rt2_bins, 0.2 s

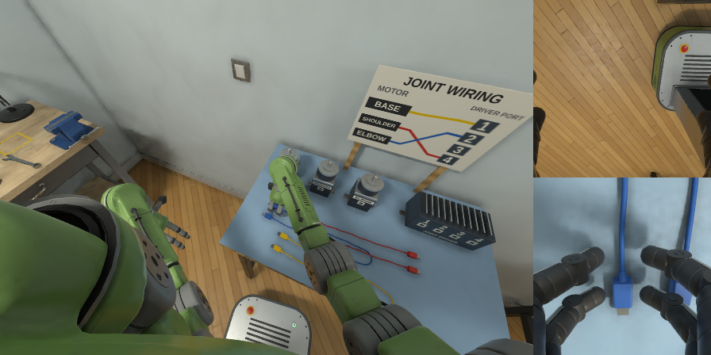R 505 75 26, 0 0 -100, -97 23 0, 27, tips 18 -21 147, 18 22 147, -18 22 147, -18 -22 147. L 254 432 85, 0 0 -100, 0 -100 0, 126, tips 18 74 147, 18 -74 147, -18 -74 147, -18 74 147. Base. Camera 104 21 780, 57 16 -81, 26 -96 0

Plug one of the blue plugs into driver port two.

0 128 127 121 128 128 128 232 128 131 128 128 124 128 128 124 128 128 132 128 128 128 128 128 128 128 0 128 128 128 128 128 128 128 128 128 128 128 128 128 128 128
